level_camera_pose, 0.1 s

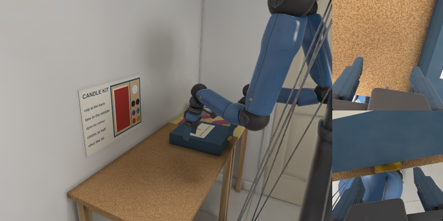R 368 503 1170, -26 96 14, 49 0 87, 82. L 118 483 1040, -15 98 8, 49 0 87, 78. Base. Camera 626, 0 33 94, 100 0 0
R592626542474596514549500587082 L530621510485598508549500587078 B500500500

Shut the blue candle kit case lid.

R592621542478597513549500587082 L529621510
